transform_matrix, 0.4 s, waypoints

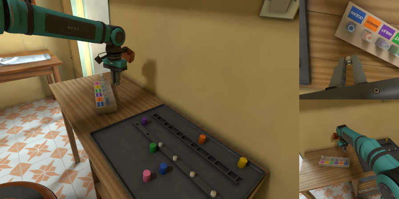R 704 62 911, 0 -1 -100, -28 96 -1, 14. Camera 289 -605 1278, 60 61 -51, 73 -68 5
matrix: -0.961 -0.275 -0.001 0.704 -0.275 0.961 -0.006 0.062 0.003 -0.006 -1.000 0.911; gripper: 0.014

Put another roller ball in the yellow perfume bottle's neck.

matrix: -0.961 -0.275 -0.001 0.722 -0.275 0.961 0.001 0.201 0.000 0.001 -1.000 0.911; gripper: 0.009
